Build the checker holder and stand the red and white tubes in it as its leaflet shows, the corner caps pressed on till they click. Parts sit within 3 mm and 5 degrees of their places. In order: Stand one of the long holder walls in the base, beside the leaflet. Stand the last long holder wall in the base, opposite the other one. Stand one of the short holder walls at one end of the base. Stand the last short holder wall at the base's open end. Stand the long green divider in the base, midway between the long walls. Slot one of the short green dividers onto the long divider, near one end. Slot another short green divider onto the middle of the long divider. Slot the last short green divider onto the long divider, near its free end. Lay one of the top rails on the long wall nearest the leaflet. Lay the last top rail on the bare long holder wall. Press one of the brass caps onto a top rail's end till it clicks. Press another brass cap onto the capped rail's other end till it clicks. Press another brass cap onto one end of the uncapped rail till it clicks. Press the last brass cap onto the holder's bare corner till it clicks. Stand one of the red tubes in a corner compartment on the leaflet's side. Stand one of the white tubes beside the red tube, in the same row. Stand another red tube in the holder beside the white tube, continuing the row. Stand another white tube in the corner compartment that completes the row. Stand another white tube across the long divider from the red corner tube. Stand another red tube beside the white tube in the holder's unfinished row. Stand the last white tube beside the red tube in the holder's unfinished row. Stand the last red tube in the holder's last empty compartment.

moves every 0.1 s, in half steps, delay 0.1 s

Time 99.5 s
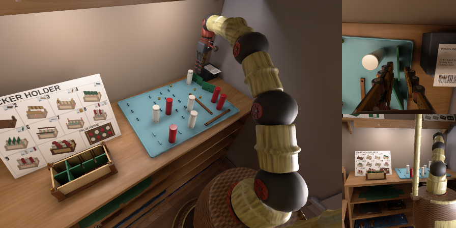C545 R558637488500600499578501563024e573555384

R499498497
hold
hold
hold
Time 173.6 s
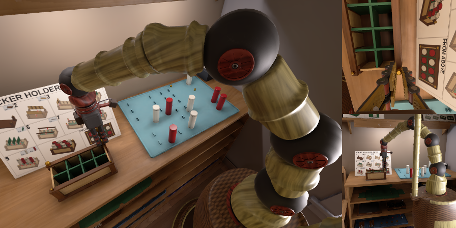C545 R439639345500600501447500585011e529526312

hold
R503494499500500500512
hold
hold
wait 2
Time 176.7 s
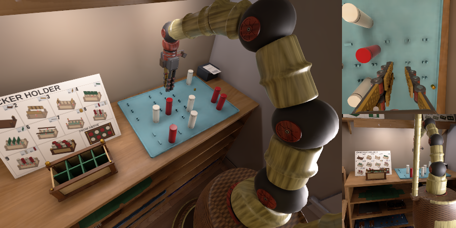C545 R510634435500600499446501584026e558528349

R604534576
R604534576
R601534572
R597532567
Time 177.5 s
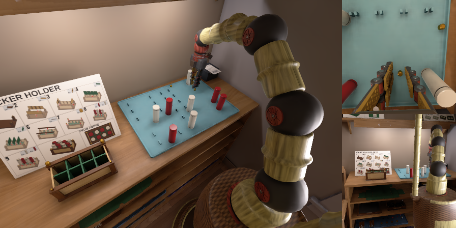C545 R550649464499600499446501584026e571541369

R510512506
hold
hold
hold
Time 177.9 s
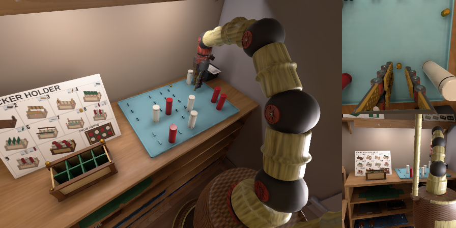C545 R552652466500600499446500584026e571542370

hold
hold
R497496498
hold
R498496496
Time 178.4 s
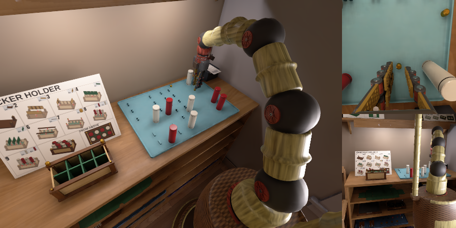C545 R552651466500600500446500584026e571542370

hold
hold
R499506497
R500516496500498500500
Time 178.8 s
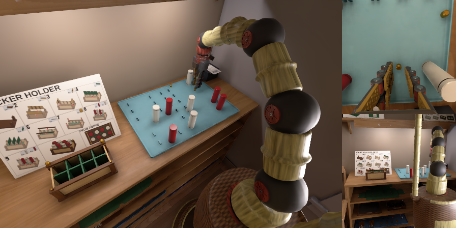C545 R551652466500600500446500584026e571542370

R500524496
R499526497
R499520497
R499512497500500500474
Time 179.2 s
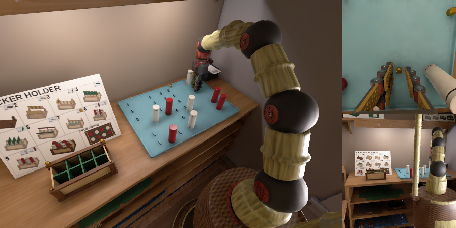C545 R551658466500600500445500584026e571544372

hold
hold
hold
hold
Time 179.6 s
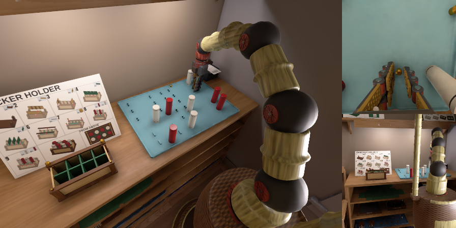C545 R551659466500600500445500584013e571544372

hold
R501498498
hold
R501494498
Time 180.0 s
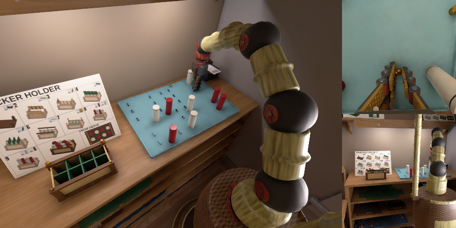C545 R551659466500600499445500584012e571544372

R499480497
R498464496
R491454488
R482450475
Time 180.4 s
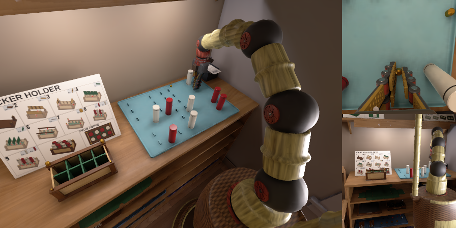C545 R551653465500600500445500584012e571542370

R464444455
R447438436
R434434419
R428434410
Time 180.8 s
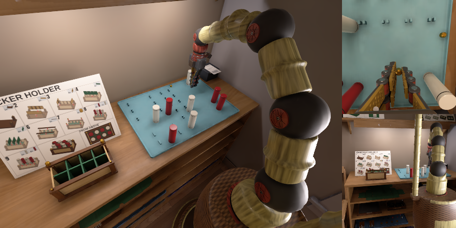C545 R540641452500600500445500584012e568531358

R424440408
R421448406
R420460404
R419468401
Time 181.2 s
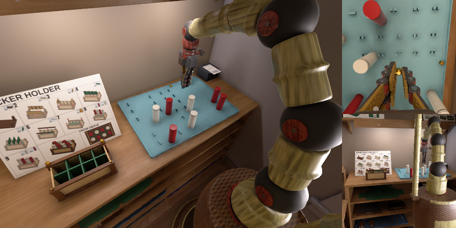C545 R523630432501600501445500584012e564522342

R418478400
R418486400499502502500
R416494399
R416498399
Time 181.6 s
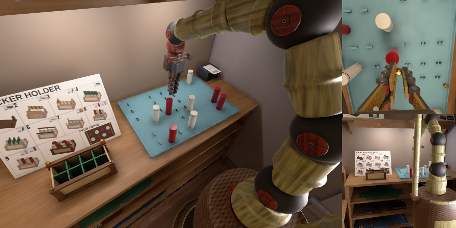C545 R505627410501600501446499584012e561517329

R418502400
R418502400
R418502400
R418502400
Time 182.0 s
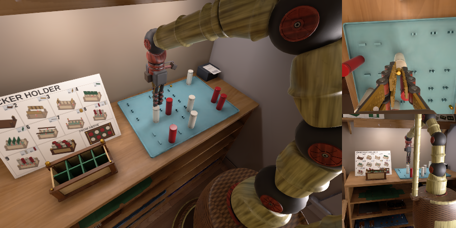C545 R487628388501600501446499584012e556516320

R417504397
R416502399
R418502400
R418502400
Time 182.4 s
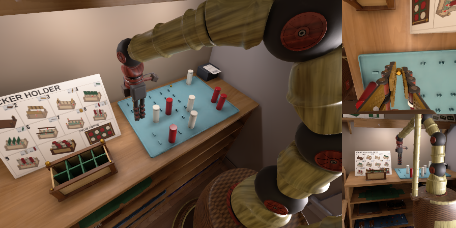C545 R469629366501600501446500584012e550516314

R416502399
R416502399498500503500
R416502399
R418502400
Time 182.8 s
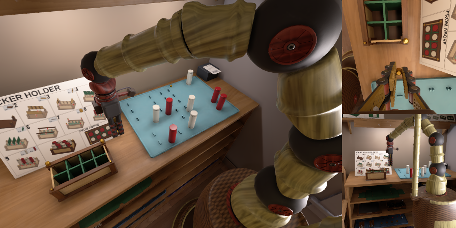C545 R450630344500600501446499584012e541519309

R418502400
R416502399
R416502399
R418502400
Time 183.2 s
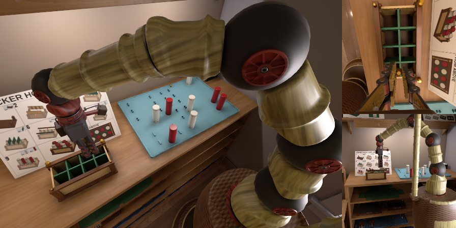C545 R432631322501600501446499584012e529523302

R420504404
R426506409
R438510424
R453512442
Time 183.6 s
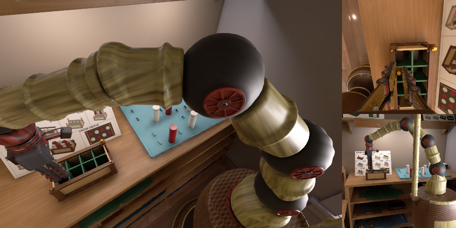C545 R416633302501600501446499584012e517531296

R472514465
R487514483
R497508493
hold
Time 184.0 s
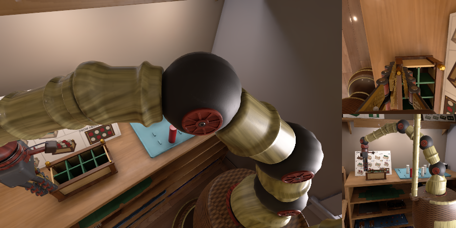C545 R412636297500600500446500584012e513534294

hold
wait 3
R504496500
R506496501
hold
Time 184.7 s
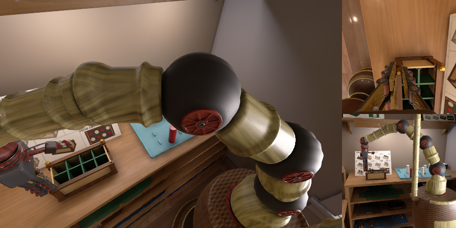C545 R412636297500600500446500584012e513534294

hold
hold
R504498498
R504500498
R504502498
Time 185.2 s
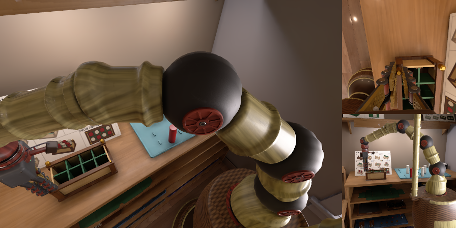C545 R412636297500600500446500584012e513534294

R503502499
R503504499
R503504499
R503504499
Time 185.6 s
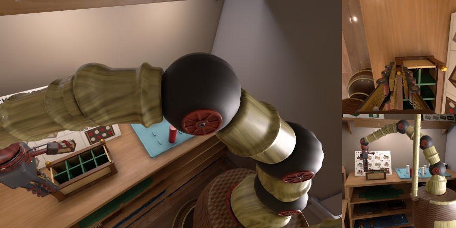C545 R412638297500600500446500584012e513534294

hold
hold
hold
R504500498
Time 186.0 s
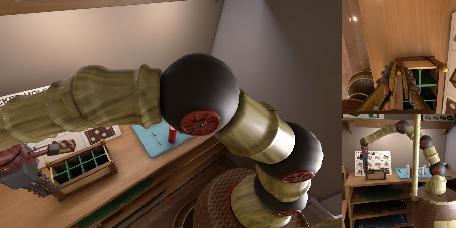C545 R412639297500600500446499584012e513534294

R503504499
R504508500
R504508500
R504510500
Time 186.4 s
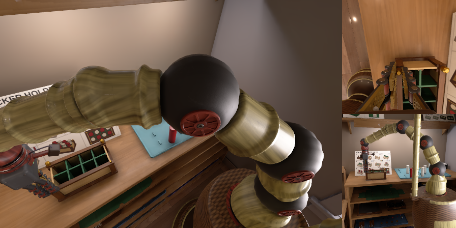C545 R412639297499600500446499584012e513535294

hold
R504504498
R504498498
R504496498
R504492498
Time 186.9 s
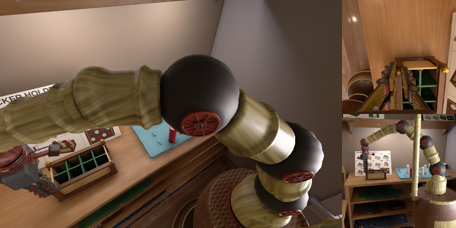C545 R412640297500600501446499584011e513535294

hold
hold
R503496499
R503496499500500500500
hold
